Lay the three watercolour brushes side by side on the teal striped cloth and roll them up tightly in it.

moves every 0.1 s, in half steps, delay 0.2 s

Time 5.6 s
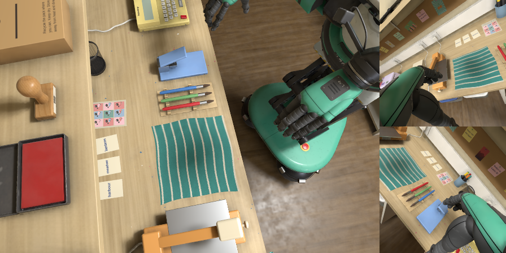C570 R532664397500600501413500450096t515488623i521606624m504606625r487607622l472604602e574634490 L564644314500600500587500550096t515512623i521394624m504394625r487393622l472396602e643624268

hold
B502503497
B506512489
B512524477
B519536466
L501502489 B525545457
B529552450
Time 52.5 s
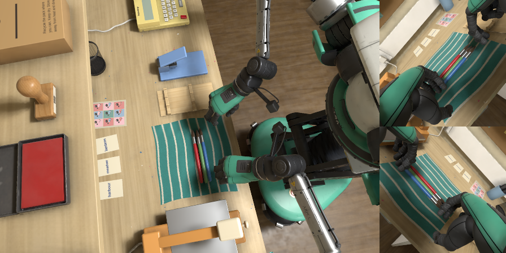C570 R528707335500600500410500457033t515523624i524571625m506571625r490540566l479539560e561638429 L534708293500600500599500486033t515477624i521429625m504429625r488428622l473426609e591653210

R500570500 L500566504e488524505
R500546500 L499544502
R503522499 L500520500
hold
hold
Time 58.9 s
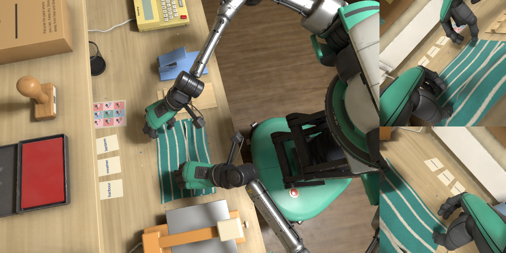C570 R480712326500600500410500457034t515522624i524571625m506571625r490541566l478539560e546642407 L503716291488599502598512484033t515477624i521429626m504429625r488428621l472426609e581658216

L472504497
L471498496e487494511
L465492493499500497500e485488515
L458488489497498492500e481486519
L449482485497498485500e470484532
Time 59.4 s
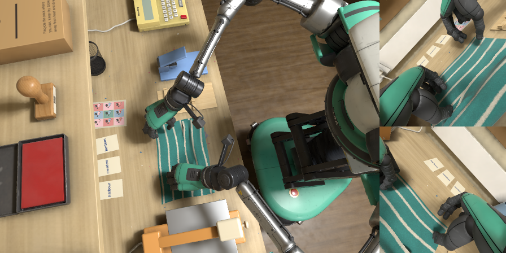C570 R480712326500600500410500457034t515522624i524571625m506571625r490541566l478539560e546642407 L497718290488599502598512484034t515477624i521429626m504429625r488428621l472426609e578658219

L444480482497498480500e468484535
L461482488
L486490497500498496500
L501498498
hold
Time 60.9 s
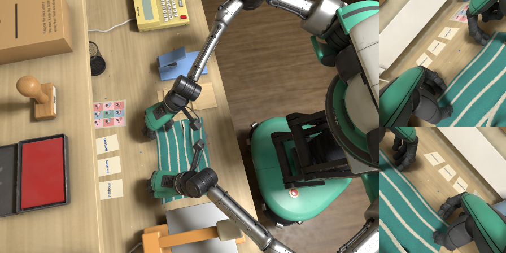C570 R479719327500600500409500458033t515523624i524571625m506571625r490541566l478539560e545645407 L484719286500600500599500486033t515477624i521429626m504429625r488428621l472426609e572657226

R504504502i500498500m500498500 L503504499i500502500m500501500r500507500l500507500
R505502503t501508499i499496500m500496499r500500498l501500498 L505504498t501492499i500505499m500502500
R505502503t501514497i499494499m500494498r500500497 L506504497t502486497i500507498m500503499r500505500l501505500
R505502503t501514496i499493498m500493497l501501497e502492501 L505502498t502486497i500508498m500504499
R505502503t501511497i499494498m500494498r500500497 L505502498t501489497r500502500l500502500
R505500503t501506499i500496499r500500497l501501497 L507500499i500504500m500503500r500502500l500502500
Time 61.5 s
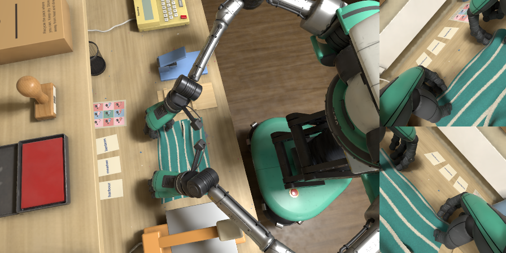C570 R479719327500600500409500458018t515533623i523566625m506565624r490541564l479539558e545645407 L485720285500600500599500486019t516468623i521435624m504432625r488435621l472433609e572658225

R507498504i500497500m500498500 L508500497t500497499i500503500m500503500r500503500l500503500
R507498504t500502500m500498500r500500497l500500498 L507500499t500498500
R506500501t500502500i500497500m500497501l500500498 L507500499t500497500i500503500m500503500r500503500l500503500
R506500501t500503499m500497500r500501497l500500498 L507500499
R506500501i500497500m500497500l500501498 L507500499t500497500i500503500m500502500r500502500l500502500
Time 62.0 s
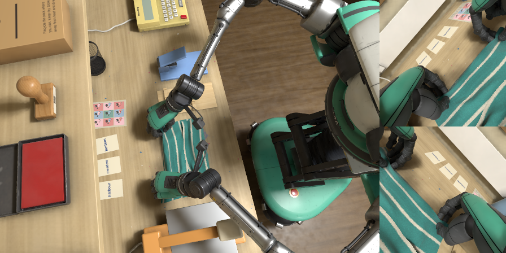C570 R481719328500600500409500458004t516541621i523560624m506560623r490541561l479540555e545644408 L486720285500600500599500486006t516460621i521440624m504436624r488438621l473436609e573657224

R505498503t500503499i500497499m500497499r500501497l500501498 L505500498t500497499i500503499m500503499r500503500l500503500
R504496502 L504498500i500503499
R504492502t500503500r500501498l500501499 L504492500t500497499i500504499m500503500
R511474501i499498500 L511474501r500501500l500501500
R522456505i499497500m500498500r500501499 L521456502
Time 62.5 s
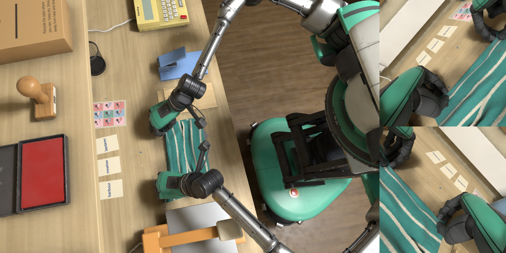C570 R482719328500600500409500458000t517543621i523557624m506557623r490542557l478541552e546644409 L488720285500600500599500486001t517457621i521442624m504440624r488442622l472440609e574657223

R537446506t500504499m500497500 L537446506t500496499m500501500r500502500l500502500e518470482
R550448508i500496499 L550446508i500504499
R561454509t500505498i500496499m499496499 L561454509m500501500
R568466509t500506498i500495499e525478534 L567466510t500495499
R572486509e522486532 L571486510i499505499m500501500r500501500
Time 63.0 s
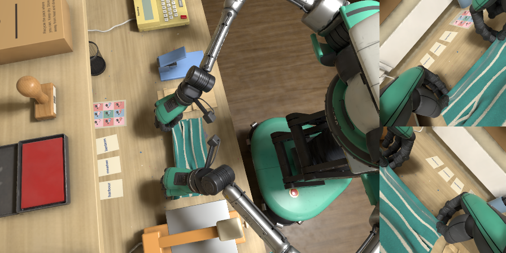C570 R489709330499600500409499458000t517543622i523557624m506557624r490543556l478542551e549640414 L495710286500600500599500486000t516457621i521443624m504442624r488444622l472442609e578652220

R574502510e521494529 L573500511m500502499l500501500e517494489
R569524511t500507498m500496499e515506524 L569524511t500494498i499506498r500502500e523508478
R556534509m500496498 L556534509i500507498l500502500
R542534506i499495498 L542534506m500502500
R534536504t500508497m500495498 L532536503
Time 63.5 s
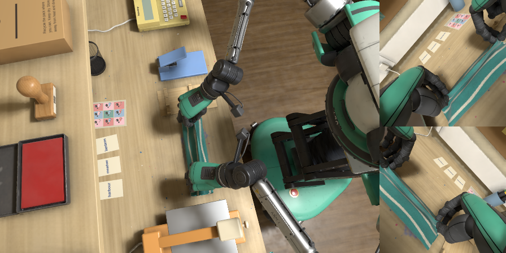C570 R508708333499600500409499458000t517543622i524556625m506556624r490543556l478542551e556638423 L514708289500600500599500486000t516457622i521443625m504443624r488446622l472444609e585652213

R517522502501500498500 L517522502
R506510501 Lt500493498r500501500l500501500
hold
hold
Lt501492497i499507497m500502499r500501500
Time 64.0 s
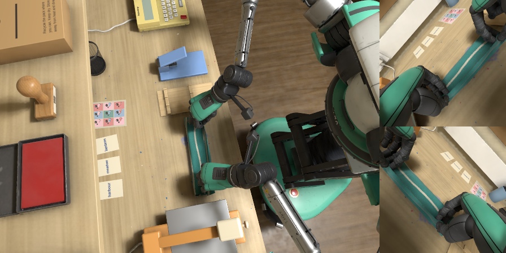C570 R513713333500600500409500458000t517543622i524556625m506555624r490543556l478542551e555640424 L519714290500600500599500486000t516457622i521443625m504444624r488447622l472445609e586654212

Lt501493497
R502500501t499501499i499499499m500500499r500499502l500499501 L504502500t500499499i499502499m500498500r499496501l499496501
R506504501t499489501i500508500m500509500r500498506l501497503 L506504501t500512501i500493500m500490501r499488500l499488501
R512508502t498480502i500514501m501515501l501498507 L512508502t499520502i500487500m500486501r500484500l500487500
R517510502t499480502i500514501m500514501 L517510502t499520502i500486500m500487501r501489499l501486499
R520512504r500500502 L521512502r501490500l500490499
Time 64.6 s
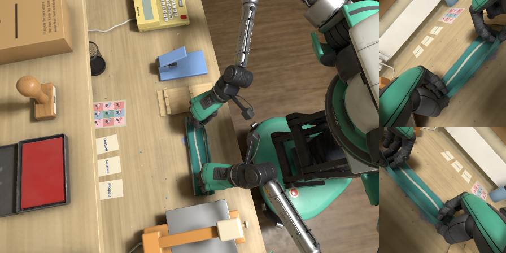C570 R514714334500600500409500458007t516538623i523560624m506560624r490541559l478540553e556640424 L520714290500600500599500486007t516461623i521440625m504439625r487441622l471439610e587654212

R525512504t500495500i500503500m500503500r500500502l500500502 L525510504l501494500
R529510504t500499500 L529510506
R532510503r500500502l500500501e504498505 L531512505i500500501
R527502505r500500502 L527504505i501500501
R520486504 L521488502
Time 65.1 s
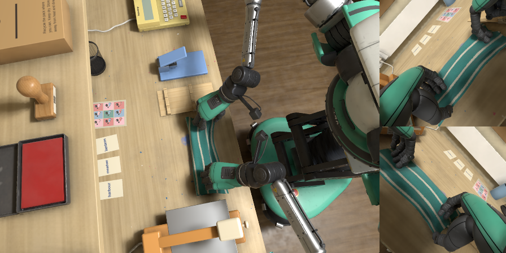C570 R520716335500600500409500458034t515522624i523571625m506571625r490541563l479539559e556642426 L526716291499600500599501486033t515478624i521429625m504430624r488428622l473426609e588655211

R511466501r500500502 L509456500m500498501
R501446498 L498424499500502500500
R495440493499500502500 L489402492m500500499
R492450485498502504500 L485392485m500501500e513452498
R486468470492508511500e489484478 L482384479
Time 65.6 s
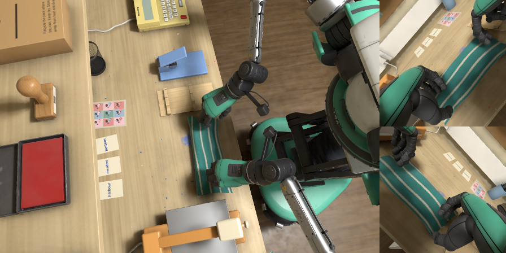C570 R523708335499600500409499458034t515522624i523571625m506571625r490540566l479539559e559638428 L528704291500600500599500485035t515478624i522429626m504428625r488428622l473427609e591651210

R482486457487514520500e476490465 L483384477t500501500i499498499m500498500r500498500l500498500
R479496446483518525500e465500455 L491384470i499498500
R480502440483518525500e457506444 L501388464t500502500i500497500m500497500r500497500l500497500
R480502440483518525500 L514390456t500506500i500494500m500494500r500494500l500494500
R480504440483518527500 L524396449t501503500i500498500m500497500r500498500l500497500
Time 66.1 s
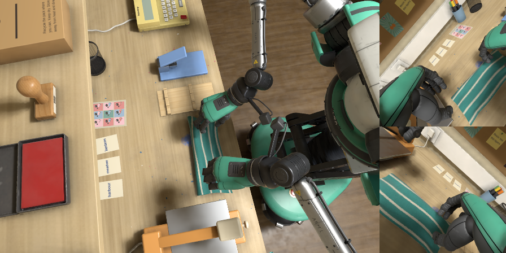C570 R518704323483598490407481470034t515522624i523571625m506571625r490540566l479539559e553637419 L525675284500600500599500486037t514479624i521427625m504427625r488426622l473425609e595641209

R479504441483518527500 L532400444t501507500i500493500m500493500r500493500l500493500
R480504440482518526500 L532408447t500508500i500492500m500493500r500492500
R480504440483518525500e468524420 L523440465i500493500m500493500l500495500
R480504444485516524500e474522421 L511476488l500496500
R487502464489510517500e485516447
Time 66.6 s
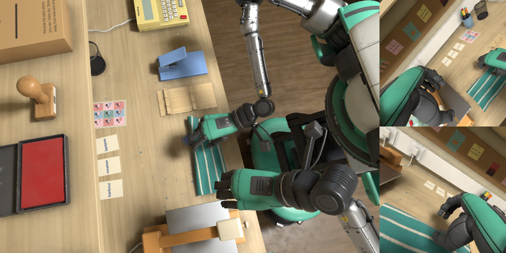C570 R512704309462590480410459487034t515522624i523571625m506571625r490540566l479539559e545641404 L531653272499600500599501486055t515488624i521418625m504418625r488417622l473416610e603638206

R496502486
hold
L502498501
hold
hold
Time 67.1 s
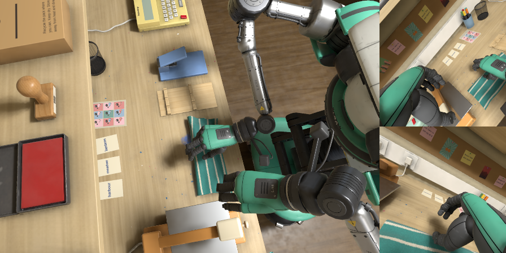C570 R510704303452585477413450496034t515522624i523571625m506571625r490540566l479539559e541645394 L532652272500600500599500486059t515490624i521416625m504416625r488415622l473413610e604637206

hold
L498500499
hold
hold
hold
Rt504502501i501504500m500501500
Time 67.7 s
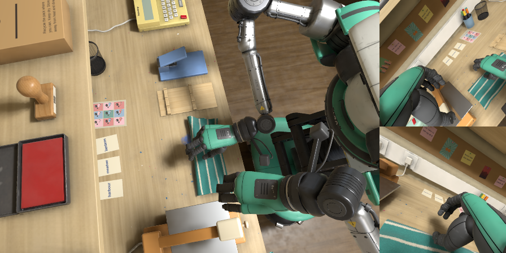C570 R510704303452585477413450496034t515522624i523571625m506571625r490540566l479539559e541645394 L531652271500600500599500486059t515490624i521416625m504416625r488415622l473413610e604637206

Rt528516498i502523499m500514503r500499504l500500501
Rt548536486i503546492m500539502r498509534l499500516
Rt547554468i502556481m499559492r494551554l492521541
Rt521562456i501547475m498561479r493595533l483565537
Rt495550461i500524484m498539481r494595497l481578512
Rt486530476i500509492m499517488r497558476l486562486
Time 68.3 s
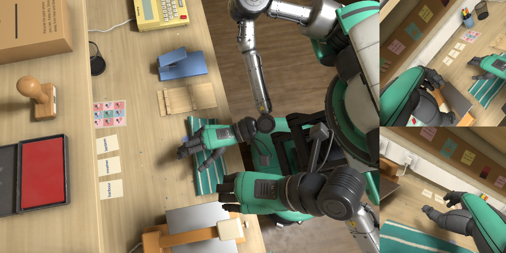C570 R510704303452585477413450496043t568563605i527623614m506620625r487564615l477547590e541645394 L531652271500600500599500486059t515490624i521416625m504416625r488415622l473413610e604637206

Rt490512491i500506494m500510490r499520484l496527483
Rt494504499i500504495r500506494l500509492
R500518500i500504496l501503497
R502554501502502501500
R503582504t501500500e491544479
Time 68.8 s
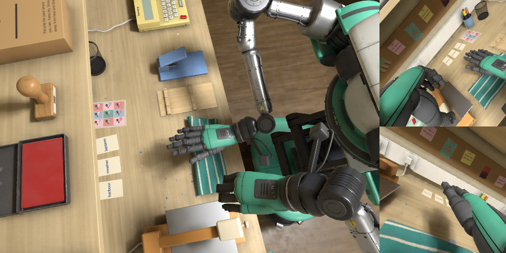C570 R510705303452585477413450496029t557604574i527643598m505653602r482645597l460622586e541645393 L532652271500600500599500486059t515490624i521416625m504416625r488415622l473413610e604637206

R503592504500504500500i500501499e492548473
R503588504i500501498e493548474
R504586502500502500500e495550475
R503572504500502500500t498501500e499542481
R501550503i500501498
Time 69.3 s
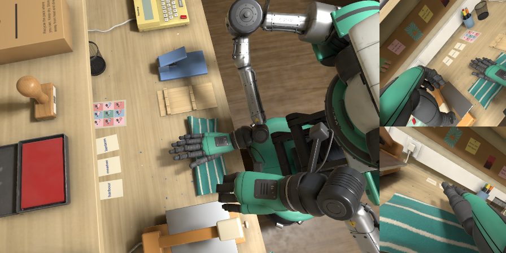C570 R510725303452585478413450497030t557603574i527644597m505653602r482645597l460623585e539655389 L531652271500600500599500486059t515490624i521416625m504416625r488415622l473413610e604637206

R502528501i500501498
R502514501t501500500i500502497
R502510501t501499500i500502497
Rt501499500
Rt499500501
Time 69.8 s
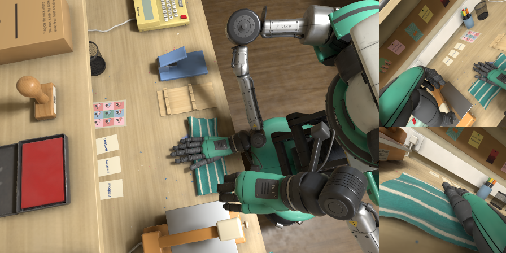C570 R510733304451585479413450498029t558603574i526641600m505653602r482645597l460623585e539661386 L532652271500600500599500486059t515490624i521416625m504416625r488415622l473413610e604637206

hold
R488506501
R471502499
R453500495l500499501e499494497
R440502493t499500500e499492497
R436500493t497500500e500494496
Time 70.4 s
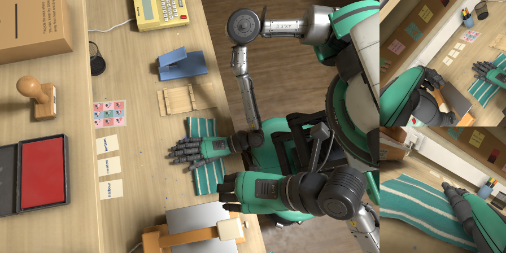C570 R507733303452585479413451498029t557603575i526641600m505653602r482645597l460623585e539661386 L532652271500600500599500486059t515490624i521416625m504416625r488415622l473413610e604637206

R435498495l500500499e499498497
R435498495e498500495
R436498493t499501500l500501499e499502493 L500500500
R433496494t500501500e501500489
R436496493e500502487
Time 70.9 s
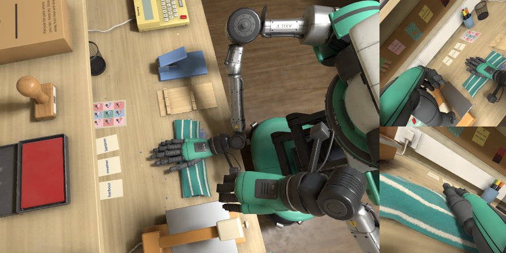C570 R493733301452585479413451498029t554604574i526641600m505653602r482645597l460622585e539660385 L532652271500600500599500486059t515490624i521416625m504416625r488415622l473413610e604638206

R437498494t501500500e499506486
R437498494e499508484
R448486495e500498491
R471466496e501484498
R507456499t501500500e499476511
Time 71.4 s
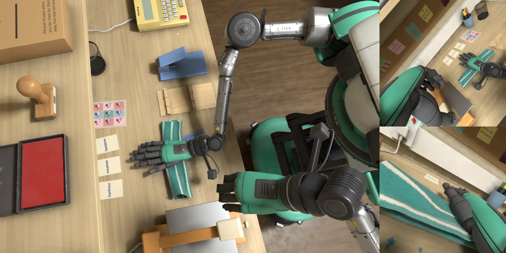C570 R477733300452585479413451498028t555604575i526641600m505653602r482645597l460623585e539661382 L532652271500600500599500486059t515490624i521416625m504416625r488415622l473413610e604638206

R543460504e500472521
R575480508t501500500e500482525
R595490509e502486522
R584498508e501494514
R545498505
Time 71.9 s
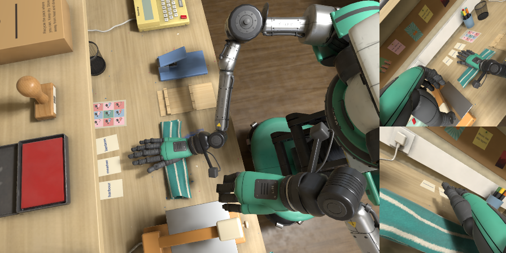C570 R483725300452585479413450498028t556604574i526641600m505653602r482645597l460623585e539655386 L532652271500600500599500486059t515490624i521416625m504416625r488415622l473413610e604638206

Rt499500500
R500500500
hold
R498512499
R494538499500498500500
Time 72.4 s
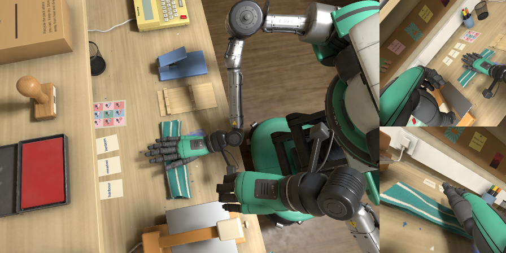C570 R491725301452585479413450498028t555604574i526641600m505653602r482645597l460623585e539655387 L532652271500600500599500486059t515490624i521416625m504416625r488415622l473413610e604637206

R489552499500496500500
R483542498e499520488
R470520498e500508487
R454502494e500502487
R445498494e499504488
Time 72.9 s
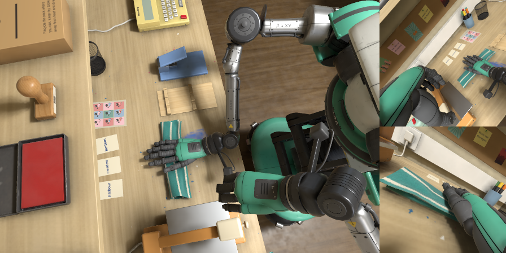C570 R488733301452585478413450496028t555604574i526641600m505653602r482645597l460623585e539660384 L531652271500600500599500486059t515490624i521416625m504416625r488415622l473413610e604637206

R438498492e499506486
R437498494e499506484
R438496492e501506480
R440496493e500518482
R440496493e501534489
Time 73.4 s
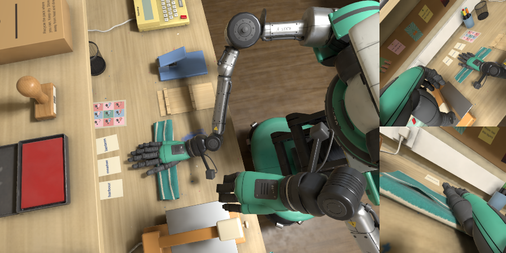C570 R474733299452585478413451496028t555604574i526641600m505653602r482645597l460623585e539661380 L532652271500600500599500486059t515490624i521416625m504416625r488415622l473413610e604637206

R438498492e503544490
R437498494e506536480
R444492495
R454484496
R471468496
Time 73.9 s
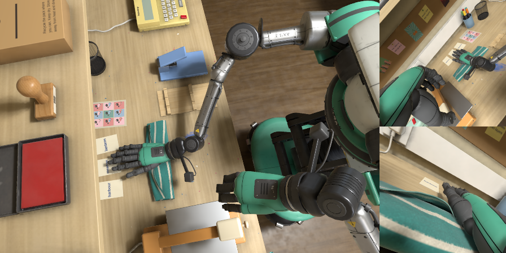C570 R459732297453585478413451496028t555604574i526641600m505653602r482645597l460623585e540668377 L531652271500600500599500486059t515490624i521416625m504416625r488415622l473413610e604637206

R486450497
R498452499
R502472501
hold
R498498499
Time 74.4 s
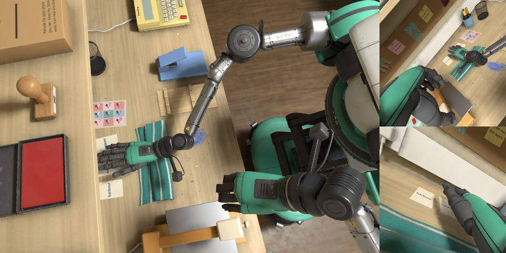C570 R453724296452585478413450497029t555604574i526641600m505653602r482645597l460623585e540665376 L532652271500600500599500486059t515490624i521416625m504416625r488415622l473413610e604637206

hold
R500498500
hold
R504504502
R520524504e499504506
R537546506500502500500e500514509
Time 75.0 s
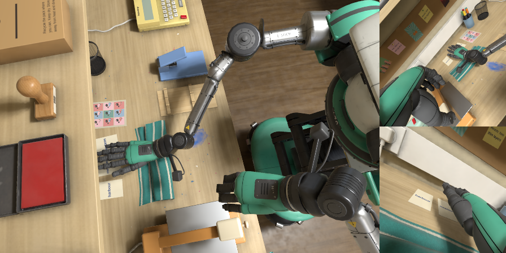C570 R453723296452585478413450497029t555604574i526641600m505653602r482645597l460623585e539665376 L532652271500600500599500486059t515490624i521416625m504416625r488415622l473413610e604637206

R531550505e502520505
R515538501e504520497
R504520500
hold
hold
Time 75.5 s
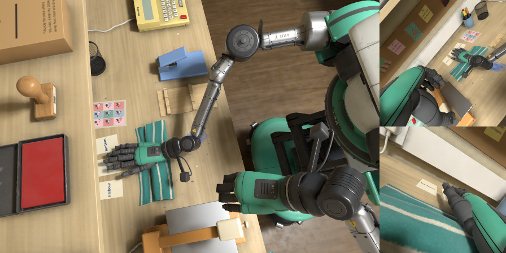C570 R458732297452585478413450497029t555604574i526641600m505653602r482645597l460623585e540668377 L532652271500600500599500486059t515490624i521416625m504416625r488415622l473413610e604637206

hold
hold
hold
hold
R521504502
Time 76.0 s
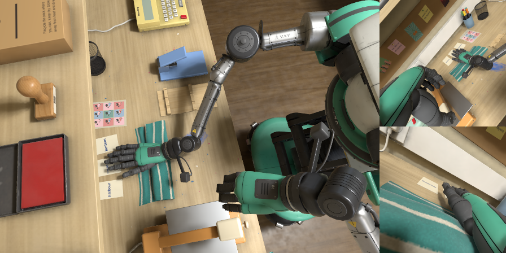C570 R458732297453586479413451497029t555604574i526641600m505653602r482645597l460623585e540668377 L532652271500600500599500486059t515490624i521416625m504416625r488415622l473413610e604637206

R543504504
R555504506
R554500506e499494524
R555504506e499492520
R556506505
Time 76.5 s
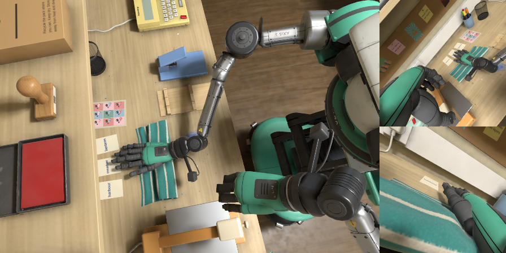C570 R467732298452585478413451497029t555604574i526641600m505653602r482645597l460623585e540667382 L532652271500600500599500486059t515490624i521416625m504416625r488415622l473413610e604637206

R555506506
R554508506
R534506504
hold
hold
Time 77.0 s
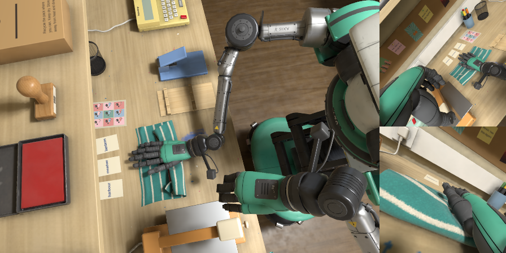C570 R479732299452585478413450498029t555604574i526642600m505653602r482645597l460623585e540667386 L532652271500600500599500486059t515490624i521416625m504416625r488415622l473413610e604637206

R500506500
hold
hold
hold
R517508502e499498497
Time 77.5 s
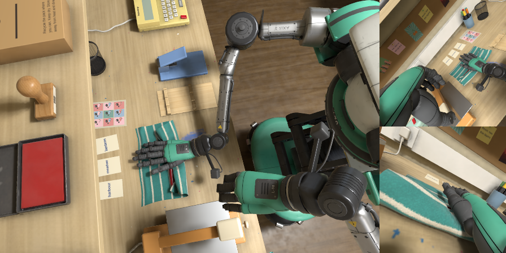C570 R481732300452585478413451498029t555604574i526642600m505653602r482645597l460623585e540667387 L532652271500600500599500486059t515490624i521416625m504416625r488415622l473413610e604637206

R532508503
R540506505
R540506505
R541506504t499501500
R538506504
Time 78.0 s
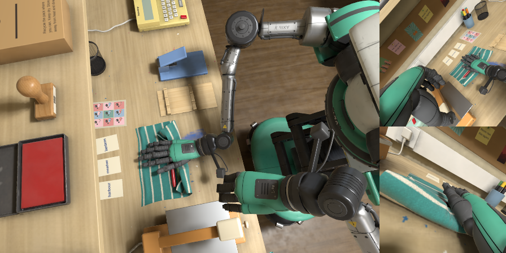C570 R486733300452585478413450497029t555604574i526642599m505653602r482645597l460623585e540666388 L532652271500600500599500486059t515490624i521416625m504416625r488415622l473413610e604637206

R526506502t498501499e500500500
hold
Rt501500500
Rl500499501
hold
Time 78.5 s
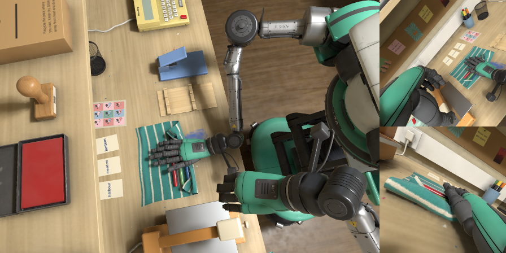C570 R493733301452585478413450497028t553605574i526642599m505653602r482645597l460623585e540667389 L532652271500600500599500486059t515490624i521416625m504416625r488415622l473413610e604637206

hold
R519504503
R537502503
R540492505
R528474503e500484509
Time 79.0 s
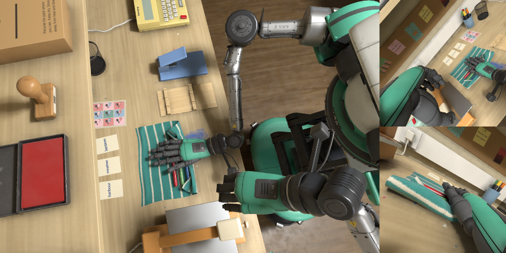C570 R494733301452585478413450497028t556604574i526642599m505653602r482645597l460622586e540667389 L532652271500600500599500486059t515490624i521416625m504416625r488415622l473413610e604637206

R512452507e500470513
R506438510l500501500e500462521
R499428520e503458533
R493420526e506454539
R491416529e511454544
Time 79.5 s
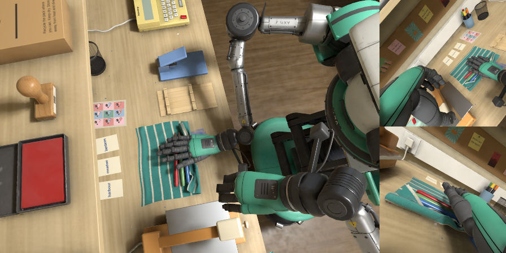C570 R500723304452585478413450498028t556604574i526642599m505653602r482645597l460623585e540660394 L532652271500600500599500486059t515490624i521416625m504416625r488415622l473413610e604637206

R492420528e513458543
R497448519e509472525
hold
R500500500
hold
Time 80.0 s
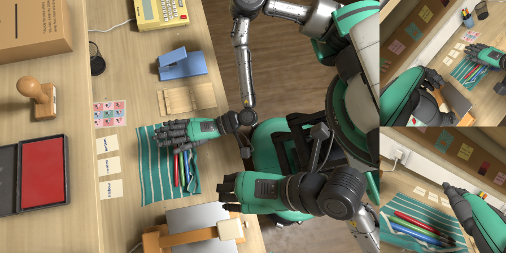C570 R498706310451585478414450498028t556604574i526642599m505653602r482645597l460623585e542652402 L532652271500600500599500486059t515490624i521416625m504416625r488415622l473413610e604637206

hold
hold
Rt503498501i500501499
Rt518481512i500493508m500494507r500491509l500498501
Rt521452530i499483515m501481515r502452523l502478515
